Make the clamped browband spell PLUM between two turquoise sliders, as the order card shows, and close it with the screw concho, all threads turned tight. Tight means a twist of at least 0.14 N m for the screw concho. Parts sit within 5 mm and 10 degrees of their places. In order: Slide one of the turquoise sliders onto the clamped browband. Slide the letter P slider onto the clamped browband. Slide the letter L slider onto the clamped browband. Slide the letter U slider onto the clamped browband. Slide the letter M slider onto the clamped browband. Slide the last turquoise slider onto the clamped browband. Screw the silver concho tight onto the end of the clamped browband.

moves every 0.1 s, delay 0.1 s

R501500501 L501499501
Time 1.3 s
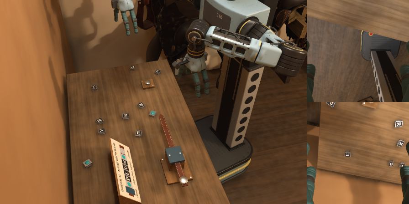C544 R467688560500600500548500412112t519434631i519566631m481566631r481434631e492647632 L536705484500600500452500588112t519566631i519434631m481434631r481566631e609663465

B502502502
B507508509
B514516518
B520524527
R501500494 B526532535
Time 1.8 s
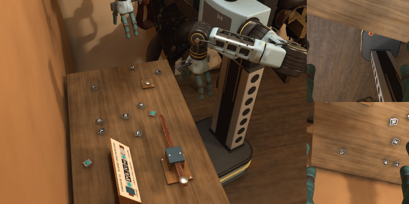C544 R467688551500600500551500414112t519434631i519566631m481566631r481434631e490647624 L538705478500600500449500586112t519566631i519434631m481434631r481566631e611663461

B531538542
B535543547
B538548551
B540551555
L502500500 B541552557
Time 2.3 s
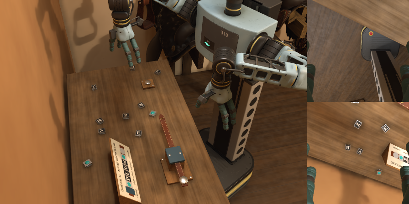C544 R472688500500600500565500424112t519434631i519566631m481566631r481434631e482647580 L555705440500600500435500576112t519566631i519434631m481434631r481566631e628663438

B541552557
B541551555
B539548553
B536544549
B532539543
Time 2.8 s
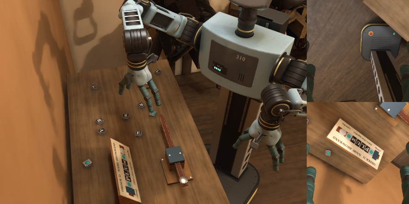C544 R492688436500600501581501441112t519434631i519566631m481566631r481434631e484646512 L586706396500600500419500559112t519566631i519434631m481434631r481566631e660663410

B527534536
B521527529
B515518521
B509510512
hold
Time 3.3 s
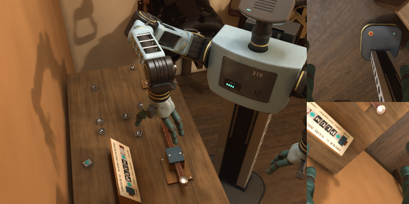C544 R505688411500600501586501449112t519434631i519566631m481566631r481434631e489646487 L602706381500600501414499551112t519566631i519434631m481434631r481566631e674663402

hold
hold
hold
hold
hold
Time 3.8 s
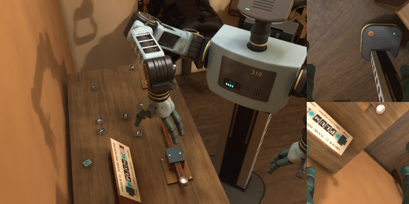C544 R504687411500600500586500449112t519434631i519566631m481566631r481434631e489647485 L602705381500600500414500551112t519566631i519434631m481434631r481566631e675663401

hold
hold
R492506507501496499500t500503500i500497500m500497500r500503500
R484514510502492499500t500512500i500488500m500488500r500512500
R473523515503488498500t500512500
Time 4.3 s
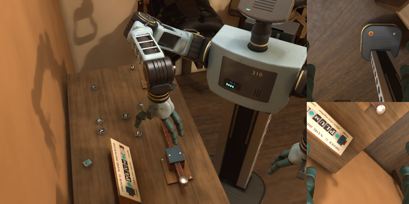C544 R503689412500600501587500451111t519436631i519564631m481564631r481436631e489647485 L602705381500600500414500551112t519566631i519434631m481434631r481566631e675663401

R465529518504484498500t500511500i500489500m500489500r500511500
R459534522505481498500t500511499i500490499m500490499r500510499
R456537524506479498500t500511500i500489500m500489500r500511500
R456538525507478498500t500511500i500489500m500489500r500511500
R456539524507478499500t500512500i500488500m500488500r500512500
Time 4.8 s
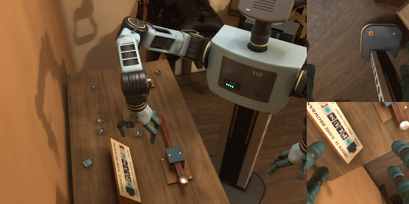C544 R485704420502600509598500479071t519457631i519545631m481545631r481455631e479656491 L602705381500600500414500551112t519566631i519434631m481434631r481566631e675663401

R456539523507478500500t500512500i500489500m500489500r500511500
R455539523507478500500t500506500i500489500m500489500r500511500
R455539523507478500500t500505500i500495500m500495500r500505500
R455539523506479501500t500503500i500495500m500495500r500505500
R456539523506478502500t500504499i500494499m500494499r500506499e494514503
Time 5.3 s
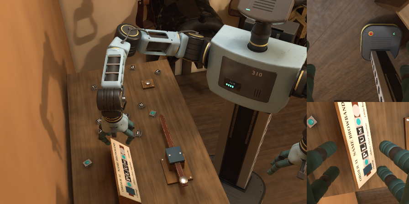C544 R467719428499598519600499508049t519468631i519533631m481533631r481467631e475664494 L602705381500600500414500551112t519566631i519434631m481434631r481566631e675663401

R456539523506478502500t500512497i500482496m500482496r500518496
R456538522507478502500t500504499i500494499m500494499r500506499
R456538521506478503500t500497501i500503501m500503501r500497501
R457539521506478504500
R458540521505478504500i500506501r500494501
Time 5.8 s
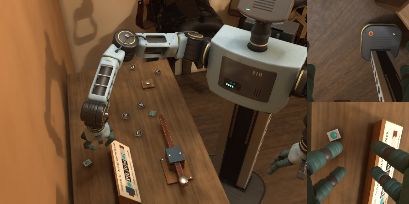C544 R447736437490596527592499539037t519473631i519526631m481526631r481474631e473670495 L602705381500600500414500551112t519566631i519434631m481434631r481566631e675663401

R461539519505480504500
R465538517504482504500m500501500
R473534513503486503500e498520499
R481529509502490503500
R490518505
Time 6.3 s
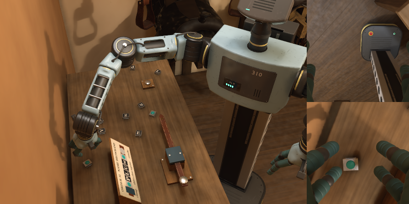C544 R431753444478593529578499562043t519470631i519530631m481529631r481470631e471678496 L602705381500600500414500551112t519566631i519434631m481434631r481566631e675663401

R496508502
hold
hold
R501499501
hold
R500502499495500496500
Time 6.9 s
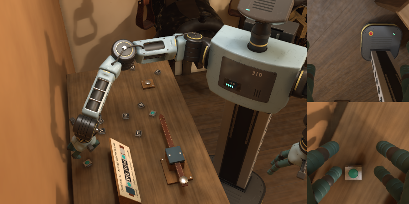C544 R429756444476593529576500565043t519470631i519530631m481529631r481470631e471681496 L602705381500600500414500551112t519566631i519434631m481434631r481566631e675663401

R499506497485500489500
R499514495478500483500
R498522495476500482500
R499526496480501485500
R499525497
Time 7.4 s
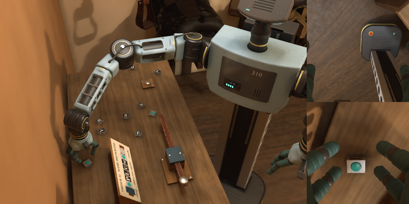C544 R429762442495600507576499565043t519470631i519530631m481529631r481470631e470684501 L602705381500600500414500551112t519566631i519434631m481434631r481566631e675663401

R500519499
hold
hold
R502500501
hold
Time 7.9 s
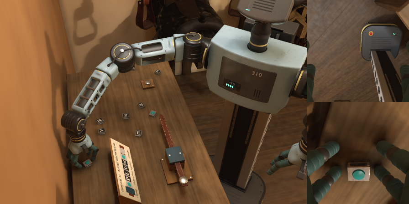C544 R429768441500600500577500564043t519470631i519530631m481529631r481470631e469688502 L602705381500600500414500551112t519566631i519434631m481434631r481566631e675663401

hold
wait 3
R502498501
hold
hold
hold
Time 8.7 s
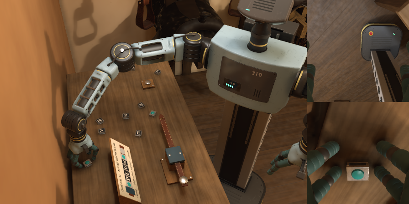C544 R429768441500600500577500564043t519470631i519530631m481529631r481470631e469688502 L602705381500600500414500551112t519566631i519434631m481434631r481566631e675663401

Rm500492500r500507500
Rm500491501r500508501
Rm500491501r500508501
Rm500491500r500509501
Rm500490499r500510500
Rm500489499r500510499
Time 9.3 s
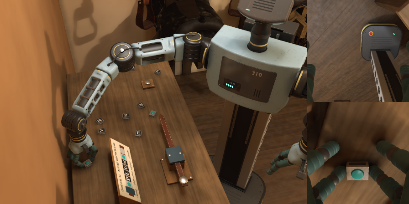C544 R429768441500600500577500564043t519470631i519530631m481521632r481478632e469688502 L602705381500600500414500551112t519566631i519434631m481434631r481566631e675663401

Rm500489498r500512498
Rm500489498
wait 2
R502490503
R503478505
R505463507
R506453509
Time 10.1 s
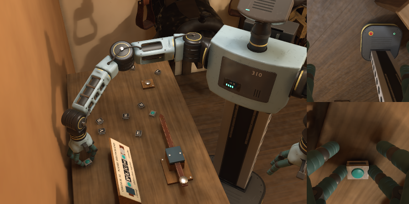C544 R430764442500600500577500564043t519470631i519530631m481520634r481479634e469686506 L602705381500600500414500551112t519566631i519434631m481434631r481566631e675663401

R507447510
R507446510
R507453509
R506462508
R504476505
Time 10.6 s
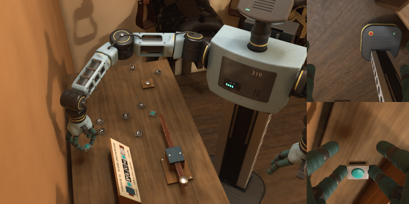C544 R432745446499600500577501564043t519470631i519530631m481520634r481479634e468680513 L602705381500600500414500551112t519566631i519434631m481434631r481566631e675663401

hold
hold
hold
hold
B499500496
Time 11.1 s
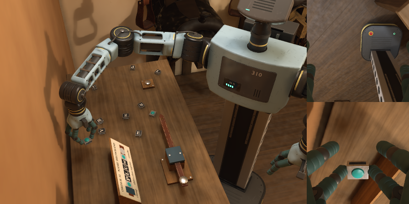C544 R433739447500600500577500564043t519470631i519530631m481520634r481479634e468679515 L602705381500600500414500551112t519566631i519434631m481434631r481566631e675663401

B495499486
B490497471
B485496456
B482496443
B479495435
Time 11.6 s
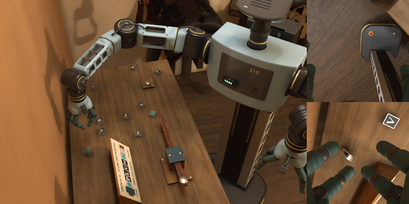C544 R429739474500600500584500554043t519470631i519530631m481510631r481489631e473679537 L588705387500600500421500561112t519566631i519434631m481434631r481566631e664663398

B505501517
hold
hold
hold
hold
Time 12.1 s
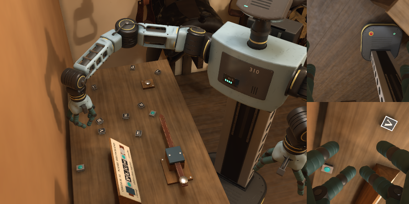C544 R430740463500600502582499557043t519470631i519530631m481510631r481490631e472679530 L592707381500600502419499559112t519566631i519434631m481434631r481566631e666663399

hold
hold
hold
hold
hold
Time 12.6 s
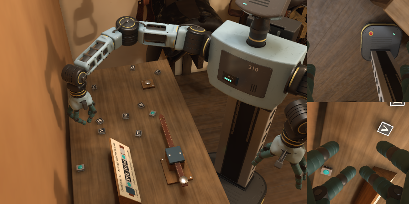C544 R430739468500600500583500556043t519470631i519530631m481510631r481490631e472679532 L591705386500600500419500559112t519566631i519434631m481434631r481566631e666663399

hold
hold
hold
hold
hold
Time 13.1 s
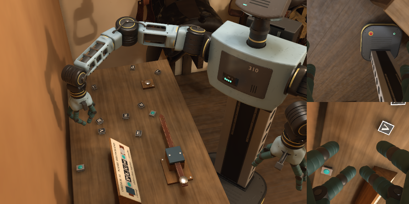C544 R430739468500600500583500556043t519470631i519530631m481510631r481490631e472679532 L591705386500600500419500559112t519566631i519434631m481434631r481566631e666663399

R501503494500502500500t500498500i500501500m500521500r500479500
R501507488500505500500t500487500i500513500m500534500r500467500
R501512481500507500500t500480500i500520500m500537500r500463500
R501515474500509500500r500475499
R501519469500511500500
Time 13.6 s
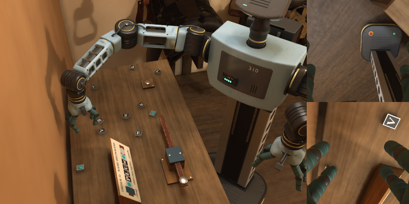C544 R430743462501600500586499550076t519453631i519546632m481545632r481455632e472679525 L591705386500600500419500559112t519566631i519434631m481434631r481566631e666663399

R501521464500513501500
R501522462500514501500
R501522462499514501500
R501521464499513500500
R501519468499512500500
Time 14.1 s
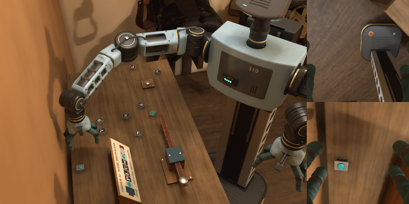C544 R430751447500600501594499534083t519450631i519550631m481550632r481450631e473683511 L591705386500600500419500559112t519566631i519434631m481434631r481566631e666663399

R502516474500510501500
R502513479500508501500
R502508487
hold
hold
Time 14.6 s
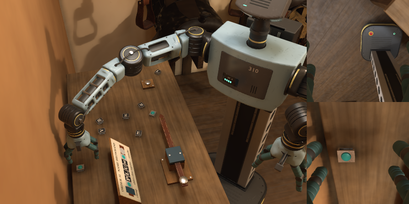C544 R431757437501600501598499522083t519450631i519550631m481550632r481450631e478688497 L591705386500600500419500559112t519566631i519434631m481434631r481566631e666663399

hold
hold
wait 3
R501499502
R501499503
hold
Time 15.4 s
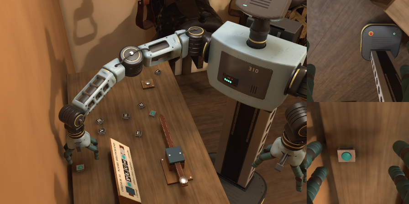C544 R431757437500600500598500522083t519450631i519550631m481550632r481450631e478688496 L591705386500600500419500559112t519566631i519434631m481434631r481566631e666663399

R501499502
hold
hold
R502506501
R502514501
R502521501
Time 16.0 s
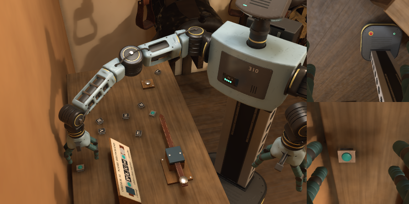C544 R431758437500600500598500522083t519450631i519550631m481550632r481450631e478689496 L591705386500600500419500559112t519566631i519434631m481434631r481566631e666663399

R502523501
R502522502
R501518501
R501511502
hold
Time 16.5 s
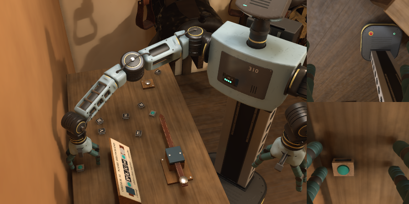C544 R431767437500600500598500522083t519450631i519550631m481550632r481450631e479694494 L591705386500600500419500559112t519566631i519434631m481434631r481566631e666663399

hold
hold
Rt500506500i500494500m500495500r500506500
Rt500512500i500488500m500489500r500512500
Rt500512500r500512500
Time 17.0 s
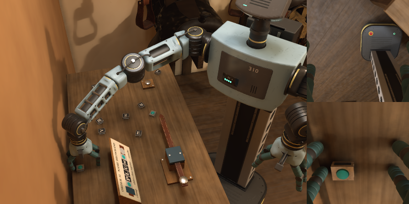C544 R431769438500600500598500522073t519456631i519545631m481546632r481455631e480694494 L591705386500600500419500559112t519566631i519434631m481434631r481566631e666663399

Rt500512500i500488500m500489500r500512500
Rt500512500i500488500m500489500r500512500
R502499501t500511500i500488500m500489500r500512500
Rt500505500i500495500m500490500r500505500
Rt500504500i500495500m500494500r500505500
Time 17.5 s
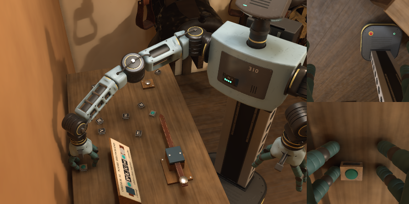C544 R431769437500600500598500522041t519472631i519530631m481531632r481470631e480694494 L591705386500600500419500559112t519566631i519434631m481434631r481566631e666663399

Rt500503499i500495499m500496499r500505499
Rt500510498i500486497m500488497r500514497
Rt500501500i500499500m500499500r500502500
Rt500498500m500501500
Rt500495501i500505501m500504501r500496501
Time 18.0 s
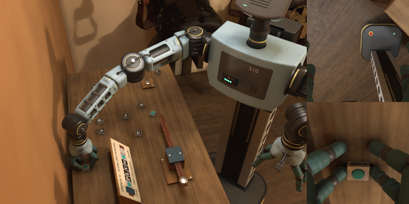C544 R431769437500600500598500522028t519478630i519522630m481523631r481477630e480694494 L591705386500600500419500559112t519566631i519434631m481434631r481566631e666663399

Rm500502500
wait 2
Rm500492501r500508501
hold
Rm500492501r500509501
Rm500491500r500510500
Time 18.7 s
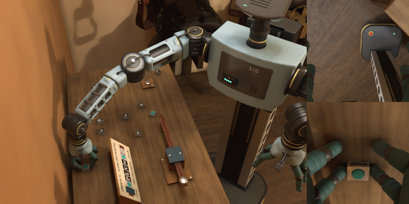C544 R431768437500600500598500522035t519474631i519526631m481522632r481479632e480694494 L591705386500600500419500559112t519566631i519434631m481434631r481566631e666663399

Rm500490499r500511499
Rm500489498r500512497
Rr500512497
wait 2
R502490503
R504478505
R506463507
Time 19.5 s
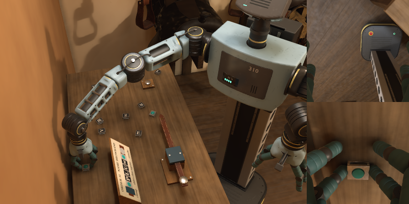C544 R431768438500600500598500522035t519474631i519526631m481521634r481480634e479694494 L591705386500600500419500559112t519566631i519434631m481434631r481566631e666663399

R508452509
R509447511
R509446511
R507452509
R506461507
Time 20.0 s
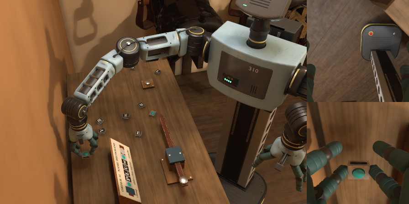C544 R434747441500600500598500522035t519474631i519526631m481522634r481480634e474681507 L591705386500600500419500559112t519566631i519434631m481434631r481566631e666663399

R504476504
hold
hold
hold
R501499501
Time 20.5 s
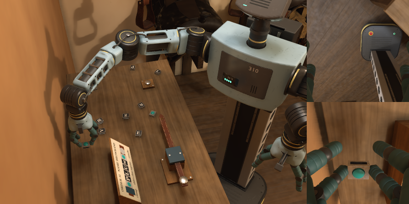C544 R434739442500600500598500522035t519474631i519526631m481522634r481480634e474679508 L591705386500600500419500559112t519566631i519434631m481434631r481566631e666663399

hold
B498500496
B495500484
B490500467
B486500451
B483500440
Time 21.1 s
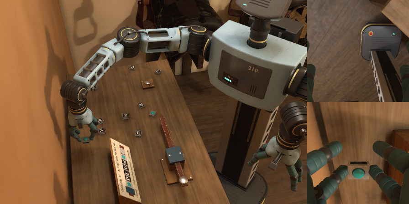C544 R433739452500600501599500517035t519474631i519526631m481522634r481480634e475678516 L587706387500600500422500563112t519566631i519434631m481434631r481566631e662663397

B482500435
B481500435
B483500440
B486500449
B490500464
